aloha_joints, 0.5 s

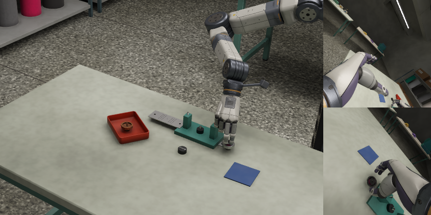R joints -18 66 6 115 48 -54 26, 459 -427 55, 0 0 -100, 100 -1 0, 51, tips 15 14 124, 24 80 125, 6 80 125, -10 40 66, -21 39 60. L joints 31 17 -9 89 93 -53 30, 634 83 284, -8 -100 0, -99 8 -7, 96, tips 15 12 123, 21 -106 124, 4 -106 125, -13 -107 122, -28 -104 102. Torso joints 722. Base. Camera 1983 -362 1082, -84 -17 -52, -22 97 4
[0.544, 0.304, -0.153, 1.548, 1.614, -0.921, 0.517, 1.00, 0.015, 0.012, 0.123, 0.021, -0.106, 0.124, 0.004, -0.106, 0.125, -0.013, -0.107, 0.122, -0.028, -0.104, 0.102, -0.308, 1.152, 0.103, 2.011, 0.840, -0.946, 0.461, 0.54, 0.015, 0.014, 0.124, 0.024, 0.080, 0.125, 0.006, 0.080, 0.125, -0.010, 0.040, 0.066, -0.021, 0.039, 0.060, 0.722, 0.000, 0.000, 0.000]

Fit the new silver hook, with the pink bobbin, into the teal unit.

[0.543, 0.304, -0.153, 1.548, 1.615, -0.921, 0.517, 1.00, 0.015, 0.012, 0.123, 0.021, -0.106, 0.124, 0.004, -0.106, 0.125, -0.013, -0.107, 0.122, -0.028, -0.104, 0.102, -0.287, 1.108, 0.041, 1.968, 0.790, -0.906, 0.446, 0.54, 0.015, 0.013, 0.124, 0.024, 0.080, 0.125, 0.006, 0.080, 0.125, -0.010, 0.040, 0.066, -0.021, 0.039, 0.060, 0.722, 0.000, 0.000, 0.000]
